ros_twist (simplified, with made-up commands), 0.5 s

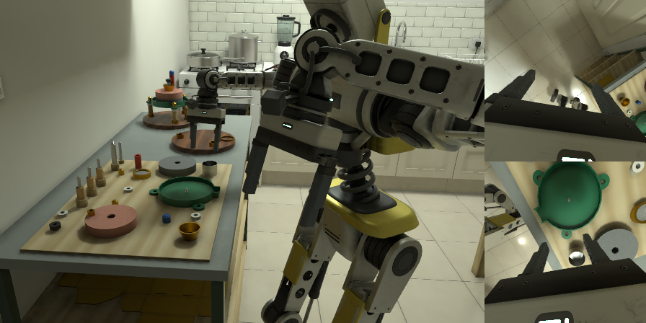R 229 -425 140, 14 16 -98, 74 -67 0, 67. L 396 281 311, 30 6 -95, 21 -98 1, 110. Base. Camera 676 720 575, -42 -83 -37, -89 45 2

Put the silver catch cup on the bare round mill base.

right_twist: {linear: {x: -0.112, y: -0.129, z: -0.097}, angular: {x: 0.05, y: -0.08, z: -0.94}}
right_gripper: {position: 0.067}
left_twist: {linear: {x: 0.000, y: 0.000, z: 0.000}, angular: {x: 0.00, y: 0.00, z: 0.00}}
left_gripper: {position: 0.110}
cmd_vel: {linear: {x: 0.000, y: 0.000}, angular: {z: 0.000}}
